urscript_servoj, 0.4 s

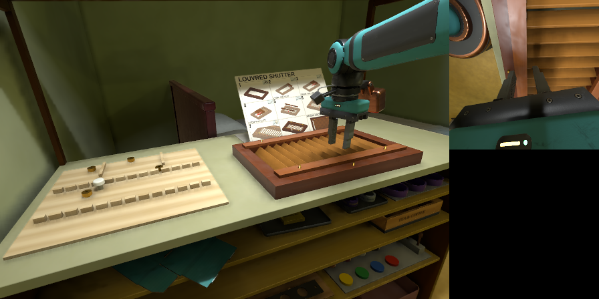R joints 1 -8 108 0 80 62, 570 -13 99, 0 0 -100, 89 45 0, 35. Base. Camera -43 322 346, 93 -2 -37, -4 -100 -7
servoj([0.0249, -0.1448, 1.8902, -0.0006, 1.3926, 1.0812])
rq_move(173)
set_base([0.000, 0.000, 0.0000])

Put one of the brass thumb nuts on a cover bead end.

servoj([-0.1877, -0.0950, 1.8399, -0.0025, 1.3916, 1.0223])
set_base([0.000, 0.000, 0.0002])
